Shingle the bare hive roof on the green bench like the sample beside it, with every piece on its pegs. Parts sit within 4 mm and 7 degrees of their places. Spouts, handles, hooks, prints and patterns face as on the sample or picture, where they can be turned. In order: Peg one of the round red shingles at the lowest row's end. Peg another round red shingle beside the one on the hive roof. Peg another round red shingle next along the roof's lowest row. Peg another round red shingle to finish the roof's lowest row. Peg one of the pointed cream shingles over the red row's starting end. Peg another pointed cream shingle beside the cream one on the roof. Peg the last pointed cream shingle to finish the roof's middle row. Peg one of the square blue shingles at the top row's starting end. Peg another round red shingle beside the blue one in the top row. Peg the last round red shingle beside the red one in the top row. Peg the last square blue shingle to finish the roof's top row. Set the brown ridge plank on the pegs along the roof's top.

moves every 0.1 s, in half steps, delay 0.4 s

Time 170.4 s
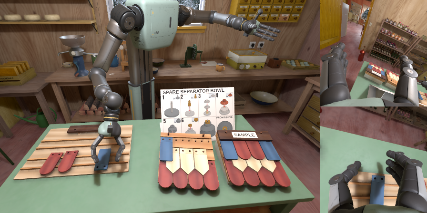C533 R443630359495574433407472475060t500460645i523538646m500538646r477539646e405589477 L635528484520506402407469479126t500576645i523426647m500426647r477426647e603521629

R400520543504496497500e470482545
R403522545505498496500e470480541
R405528546505498494500e473478536
R414534541505498494500
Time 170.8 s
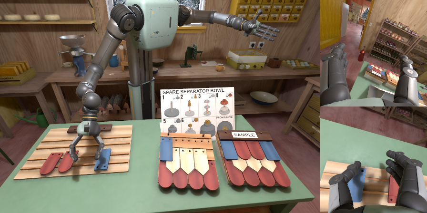C533 R420633364498575433408473472060t500460645i523538646m500538646r477539646e399587487 L635528484520506402407469479126t500576645i523426647m500426647r477426647e603521629

R423540533506498496500
R450536519
R474528507
R489516504
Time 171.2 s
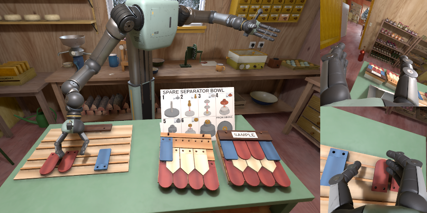C533 R399639374503577436408478469060t500460645i523538646m500538646r477539646e392582497 L635528484520506402407469479126t500576645i523426647m500426647r477426647e603521629

hold
R499500502
hold
hold
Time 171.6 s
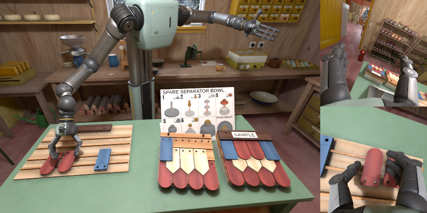C533 R390646377504578438408479468060t500460645i523538646m500538646r477539646e390580499 L635528484520506402407469479126t500576645i523426647m500426647r477426647e604521629

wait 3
R500506500501500498500
R501514498
R501524498
R498530499498500499500t500502500i500498500m500498500r500498500
R498528499t500505500i500495500m500495500r500495500
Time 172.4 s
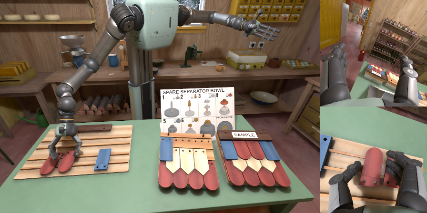C533 R390646377504578438408479468060t500460645i523538646m500538646r477539646e391581498 L635528484520506402407469479126t500576645i523426647m500426647r477426647e604521629

R499520502
R499508502t500505500i500495500m500495500r500495500
Rt500505500i500496500m500496500r500495500
R497498501t500501500i500500501m500500501r500499500
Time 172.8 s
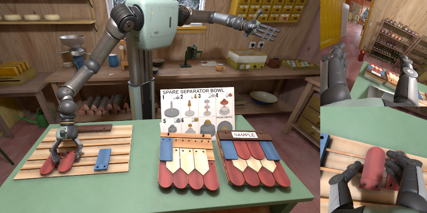C533 R390651376505578438408480468060t500460645i523538646m500538646r477539646e392582497 L635528484520507402407469479126t500576645i523426647m500426647r477426647e604521629

Rt500513497i500495499m500495499r500493499
Rt500525493i500488498m500489498r500486498
R497496501t500533488i500483496m500484496r500481496
R497484501t500526491i500489497m500489497r500479495
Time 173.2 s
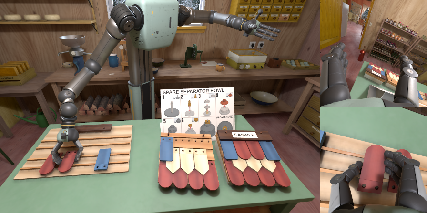C533 R390654376505578438408480468050t500464645i523533646m500532646r477534647e393583497 L635528484520506402407469479126t500576645i523426647m500426647r477426647e604521629

R502466501t500520494i500493499m500492499r500476496
R518444496t500511497i500501501m500501501r500477496e487488500
R538428488t500505499i500505502m500506502r500480497
R561430477500502500500t500502500i500507502m500509503r500482498
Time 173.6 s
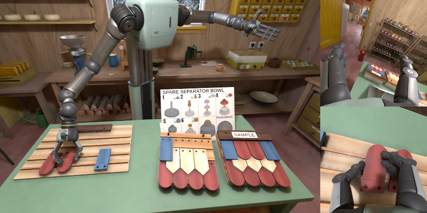C533 R390654376505578438408480468032t500473643i523522645m500523644r477539647e393583497 L635528484520506402407469479126t500576645i523426647m500426647r477426647e604521629

R582444470t500501501i500507502m500509503r500484499
R596456466498502499500t500501500i500505501m500505501r500486498
R599464465497502501500t500501500i500504501m500501500r500488499e524518461
R601472468497504501500t500501500r500490499e526518457
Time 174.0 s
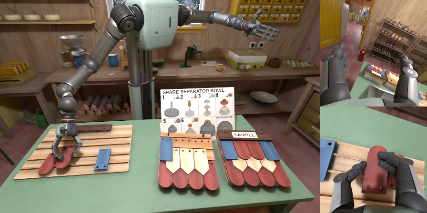C533 R394643375505578438408480468027t500474643i523519644m500520644r477541647e391581497 L635528484520506402407469479126t500576645i523426647m500426647r477426647e604521629

R602476471e533520456
R604482477498502499500i500502500e537520458
R605484479498504499500t500503499e536516460
R608486485498504499500m500501500r500493499e534514459
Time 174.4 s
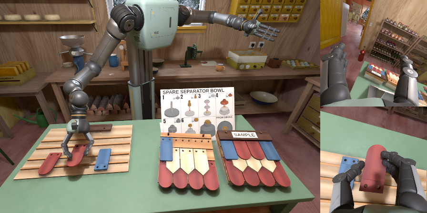C533 R411634369504578437407480470040t500469645i523525646m500528646r477538647e395584490 L635528484520507402407469479126t500576645i523426647m500426647r477426647e604521629

R608488490498504499500t500504499m500499500r500492499e530508459
R609492497497502501500t500507499i500498500r500489498
R608490503497502501500t500510498i500497499m500497499r500488498
R608492512498504499500
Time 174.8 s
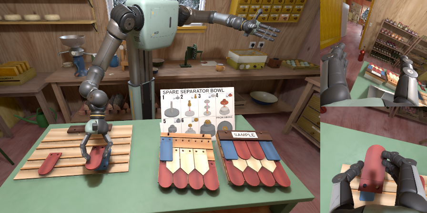C533 R437629362501577436406479473043t500467646i523528646m500527646r477536647e403588481 L635528484520506402407469479126t500576645i523426647m500426647r477426647e603521629

R608494517498504499500r500490498
R608496521498502499500t500507498
R608498526498502499500t500506499i500500501m500501501r500491499
R607500532498502499500i500501501
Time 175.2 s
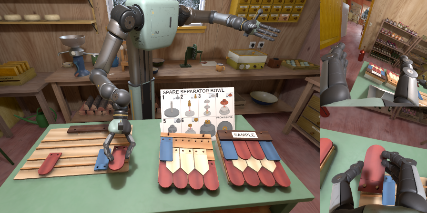C533 R461627361499576435406478476041t500467645i523527646m500527646r477535647e409589471 L635528484520507402407469479126t500576645i523426647m500426647r477426647e603521629

R606502534497502501500
R602506534t500505500
R602508534500502500500t500504500i500501500m500501500r500491499
R601512531r500492499
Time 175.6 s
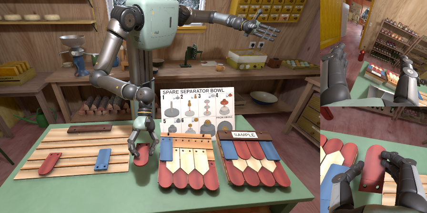C533 R484626365497575434405478479039t500468645i523525646m500525646r477536647e414587458 L635528484520506402407469479126t500576645i523426647m500426647r477426647e603521629

R591514524500500500500t500504499
R566518516t500504499i500501500m500501500r500493499
R537518507
R513510502r500492499
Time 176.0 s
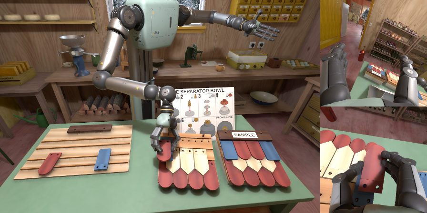C533 R507628371495574433404477482041t500467645i523526646m500526646r477536647e426583444 L635528484520507402407469479126t500576645i523426647m500426647r477426647e603521629

R502502501t500506499i500499500m500499500r500490499
Rt500507499
Rr500490498
R497500501r500491499
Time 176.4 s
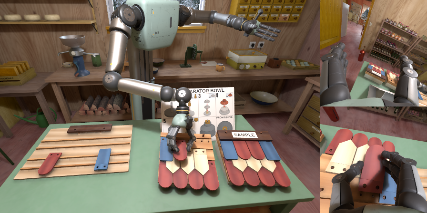C533 R522632374494574433404477482043t500467645i523527646m500527646r477535647e439582439 L635528484520506402407469479126t500576645i523426647m500426647r477426647e603521629

Rt500506499r500492499
Rt500504499i500501500m500501500
Rr500493499
hold
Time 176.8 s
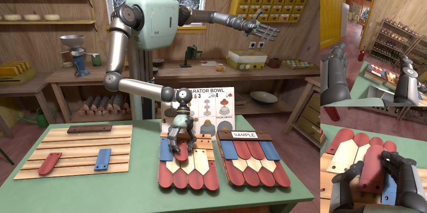C533 R523632374495574433404477482042t500467645i523527646m500527646r477535647e440582440 L635528484520506402407469479126t500576645i523426647m500426647r477426647e603521629

R497498501
Rt500507499i500499500m500499500r500490498
Rt500508499
Rm500498500
Rt500507499r500491499
R497496510502502501500t500506499m500500499r500491499
R497496519506504501500t500505499i500501500m500501500r500492499
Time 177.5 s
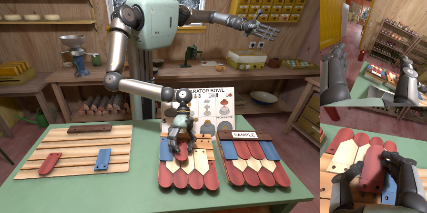C533 R523632374495574433404477482043t500467645i523527646m500527646r477535647e440582440 L635528484520506402407469479126t500576645i523426647m500426647r477426647e603521629

R498498526t500504499m500502500
R497498528504502500500r500493499
R499502520502500501500r500492499
R498508508t500506499i500499500m500499500r500490498
R498510504t500508499m500498500r500489498
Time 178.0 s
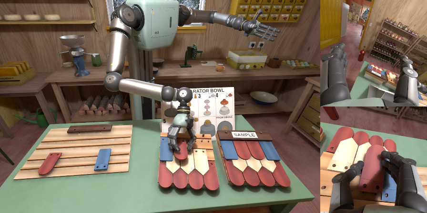C533 R523632376494575434404477482040t500467645i523526646m500526646r477536647e440583441 L635528484520506402407469479126t500576645i523426647m500426647r477426647e603521629

R499508502i500498500
R499504502r500491499
Rt500507499
R497500501t500505499i500501500m500501500r500492499
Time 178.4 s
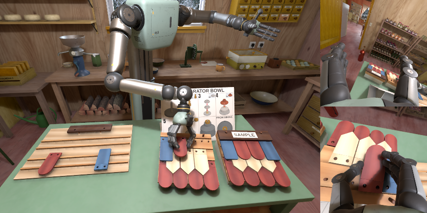C533 R523633380493576436404477482042t500467645i523527646m500527646r477535647e440584441 L635528484520506402407469479126t500576645i523426647m500426647r477426647e603521629

Rt500504499i500502500m500502500
Rt500503499r500492499
Ri500502500r500493499
Rt500505499i500501500r500491498
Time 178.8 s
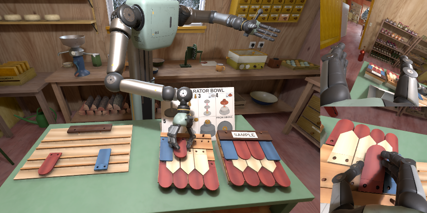C533 R523634381493576436404477483040t500467645i523525646m500525646r477536647e440584441 L635528484520506402407469479126t500576645i523426647m500426647r477426647e603521629

Rt500508499i500498500m500498500r500489498
Rt500507499r500492499
R497496501t500502500i500499500m500499500r500498500
Rt500499500i500502500m500502500r500501500
hold
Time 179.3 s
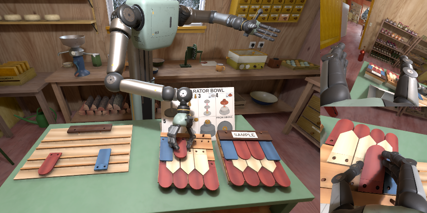C533 R523634381493576436404477483043t500467645i523528646m500527646r477535647e440584441 L635528484520506402407469479126t500576645i523426647m500426647r477426647e603521629

Rt500498500i500503500m500503500r500501500
R497498501i500503500r500501500
R497494501t500496500i500504500m500504500r500503500
R497482501t500494500i500509500m500509500r500506500
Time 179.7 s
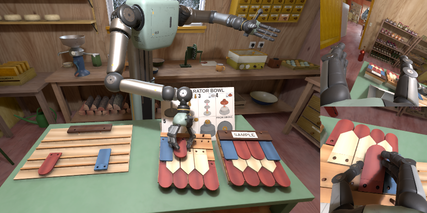C533 R523634381493576436404477482041t500467645i523526646m500526646r477536647e440584441 L635528484520506402407469479126t500576645i523426647m500426647r477426647e603521629

R489470499m500509500r500504499
R459464497i500506500r500501499
R423468497i500503500r500498499
R401476497
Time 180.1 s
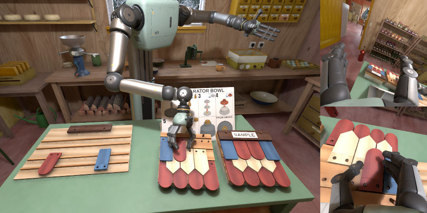C533 R523634381493576436404477482046t500465645i523529646m500529646r477537647e440584441 L635528484520506402407469479126t500576645i523426647m500426647r477426647e603521629

R388486495r500498500
R386492494
R390496496501498498500
R390500496
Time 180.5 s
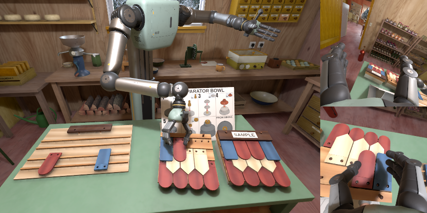C533 R515627380493576436404477482060t500460645i523538646m500537646r477541646e432583443 L635528484520506402407469479126t500576645i523426647m500426647r477426647e603521629

R390502496e442510587
R389500493499498502500e456510592
R387502492500498500500e480520602
R386504494498498499500e503526605
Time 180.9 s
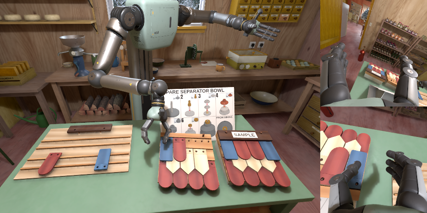C533 R494625379494577436404477481060t500459645i523538646m500538646r477539646e413585456 L635528484520506402407469479126t500576645i523426647m500426647r477426647e603521629

R386504494e521528596
R386506494500498500500e533524577
R388508495e531516554
R386512496500498500500e519508534
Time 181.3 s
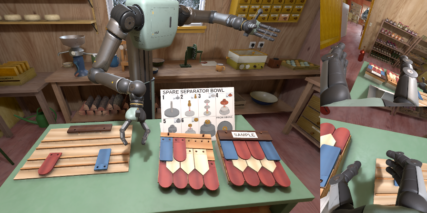C533 R471626379496577437405478479060t500459645i523538646m500538646r477539646e405589478 L635528484520506402407469479126t500576645i523426647m500426647r477426647e603521629

R388512495500498500500e503502517
R388512495500498500500e486494506
R389514498500498500500e473486500
R389516498500498500500e466482496
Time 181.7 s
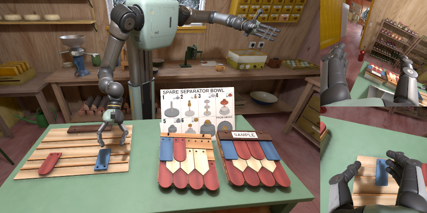C533 R446627377498577436405479477061t500459645i523538646m500538646r477539646e412595496 L635528484520506402407469479126t500576645i523426647m500426647r477426647e603521629

R392516497500498500500e463480493
R392518497500498500500e462478490
R392522497500498500500e463476488
R392526497500498500500
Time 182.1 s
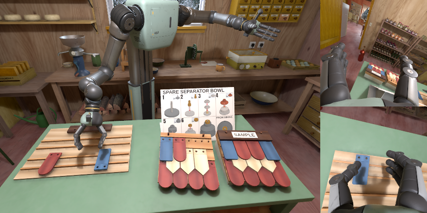C533 R419630376499577436406479475061t500459645i523538646m500538646r477539646e409594499 L635528484520506402407469479126t500576645i523426647m500426647r477426647e603521629

R396528497
R403534498
R415538499500500500500
R441536501
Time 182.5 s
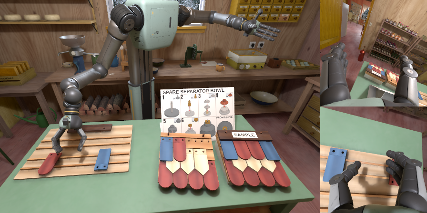C533 R396635375501577437406479473061t500459645i523538646m500538646r477539646e401589498 L635528484520506402407469479126t500576645i523426647m500426647r477426647e603521629

R470530501
R488516501
hold
hold
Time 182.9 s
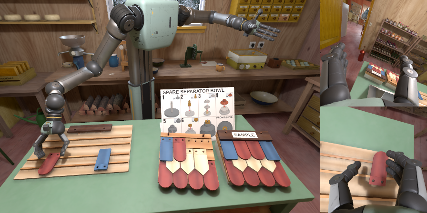C533 R375642374502577437406480472061t500459645i523538646m500538646r477539646e395584493 L635528484520506402407469479126t500576645i523426647m500426647r477426647e604521629

hold
hold
hold
hold
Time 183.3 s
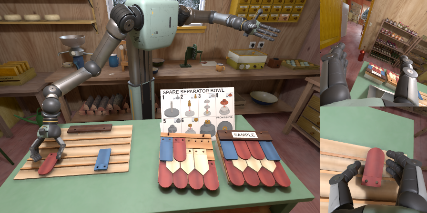C533 R371646374502577437406479472061t500459645i523538646m500538646r477539646e394584492 L635528484520507402407469479126t500576645i523426647m500426647r477426647e604521629

R496506500500498500500
R492514498
R493522496
R495530497t500502499i500498500m500498500r500498500
R497528501t500505499i500495500m500495500r500495500
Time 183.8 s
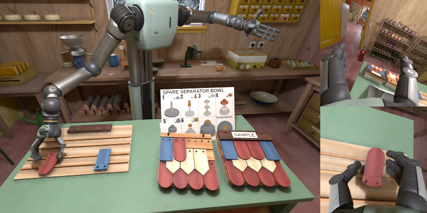C533 R371646374501577437406479472061t500459645i523538646m500538646r477539646e394584492 L635528484520506402407469479126t500576645i523426647m500426647r477426647e604521629

R499518502
R498510504t500505500i500495500m500495500r500495500
Rt500505500i500495500m500495500r500495500
R499498502t500500501i500500501m500500501r500499500
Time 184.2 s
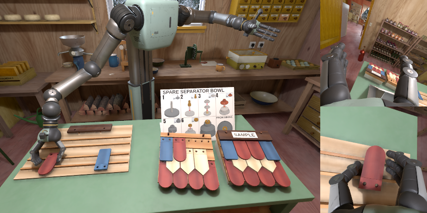C533 R370652373502577437406479472059t500460645i523537646m500537646r477538646e395584490 L635528484520507402407469479126t500576645i523426647m500426647r477426647e604521629

Rt500512498i500495499m500495499r500494499
Rt500525493i500489497m500489497r500487497
R499496502t500534488i500483496m500484496r500481496
R499484502t500526491i500489497m500489497
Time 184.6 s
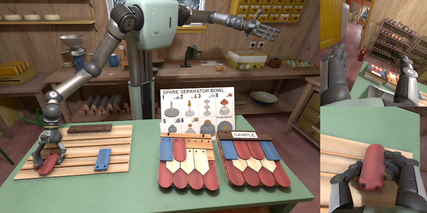C533 R370654374502577437406479472049t500464645i523532647m500531646r477534647e395584489 L635528484520506402407469479126t500576645i523426647m500426647r477426647e604521629

R502468501t500519494i500493499m500493499
R519446503t500510498i500500501m500500502r500477497
R541432503499500502500t500505499i500505502m500505502r500480497
R566434502496500503500t500502500i500507502m500508503r500482498
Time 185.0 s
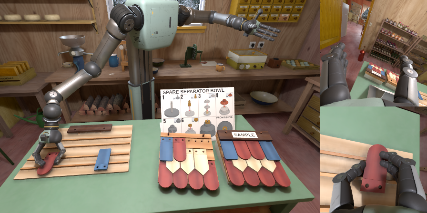C533 R370654373502577437406479472028t500475643i523520644m500521644r477541647e395584489 L635528484520507402407469479126t500576645i523426647m500426647r477426647e604521629

R586444503t500501500i500507502m500509502r500484498e520516528
R597456504498502499500t500501500i500505501r500486498e525518522
R599464503498502499500t500501500i500504501m500501500r500488499
R602472502t500501500r500490499
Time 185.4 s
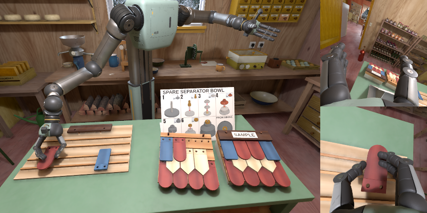C533 R376642374501577436407478472029t500473644i523519645m500521645r477540647e395585493 L635528484520506402407469479126t500576645i523426647m500426647r477426647e604521629

R603476505500502500500m500499500
R604478503503502499500i500501500m500501500
R604480503503502499500t500504499m500501500
R605482502503502499500t500505499m500499500e532516489
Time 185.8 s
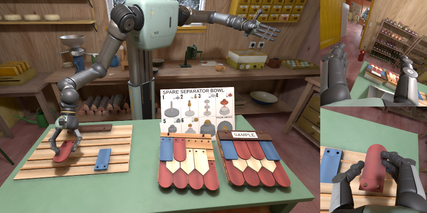C533 R398633374500576435406477473041t500468645i523525646m500527646r477536647e401589498 L635528484520506402407469479126t500576645i523426647m500426647r477426647e604521629

R604486503503502499500t500506499i500499500r500490498e530514486
R604488503504502500500t500507499r500489498e525512481
R605490502504502500500e516508472
R606490500502502501500r500491499e501500462
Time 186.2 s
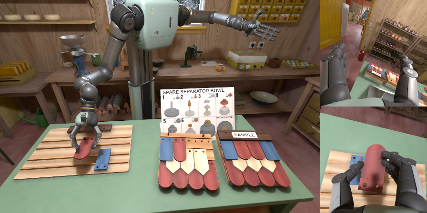C533 R421628375499577436406478475042t500467645i523527646m500527646r477535647e409594497 L635528484520506402407469479126t500576645i523426647m500426647r477426647e603521629

R607492501502502501500t500506499e490492450
R605494502504502502500t500505499i500501500r500492499
R604494499501502503500t500504499m500501500
R607496501501502503500
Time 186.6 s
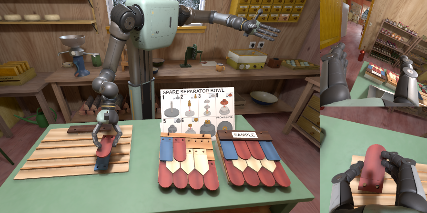C533 R444626375497579439405478476041t500467645i523526646m500526646r477535647e414596493 L635528484520506402407469479126t500576645i523426647m500426647r477426647e603521629

R607498501r500492499
R607500501500500500500t500506499r500490498
R607500501497500501500t500508499i500499500m500499500
R607500501497500501500i500498500m500498500r500489499
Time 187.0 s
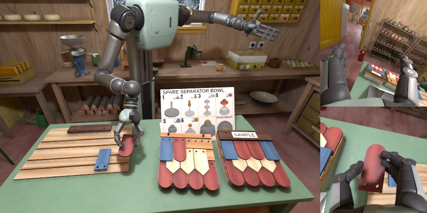C533 R468625375494579440405476478041t500467645i523526646m500526646r477535647e411593479 L635528484520506402407469479126t500576645i523426647m500426647r477426647e603521629

R607502501496500500500
R607504501494500499500i500499500m500499500r500491499
R607506501495500497500t500505499i500501500m500501500
R606508502496500495500t500504499r500492498
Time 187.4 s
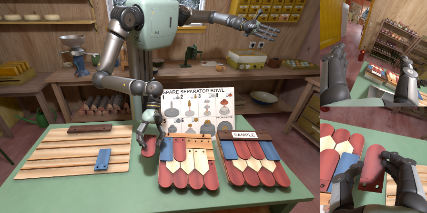C533 R491625375492579439406475479041t500467645i523526646m500526646r477535647e417588459 L635528484520507402407469479126t500576645i523426647m500426647r477426647e603521629

R604510503494500495500t500503499i500502500m500502500
R600514502494500495500r500493499
R587518501496500495500r500492499
R561518504497498496500t500508499i500499500m500499500r500490499
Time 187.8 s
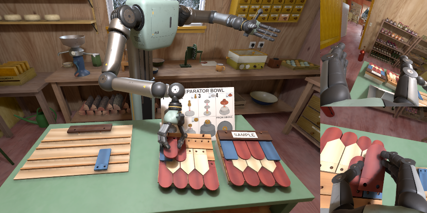C533 R514626374492576436405474482040t500467645i523525646m500525646r477535647e432584444 L635528484520507402407469479126t500576645i523426647m500426647r477426647e603521629

R534516504t500511498i500497499m500497499r500488498
R511510501t500512498i500496499m500496499e523506507
R500504500t500510498i500498499m500498499r500489498e513508509
R497500501t500508498r500490498
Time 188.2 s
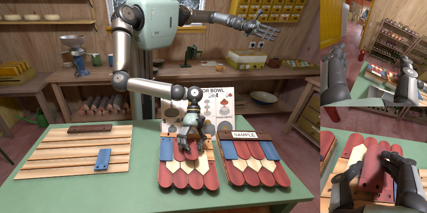C533 R535630374493574433404476483043t500466645i523527646m500527646r477535647e450580437 L635528484520507402407469479126t500576645i523426647m500426647r477426647e603521630

Rt500505499i500502501m500502501r500491499
Rt500504499i500503501r500491499
Rt500503500m500503501r500492499
Rt500503500
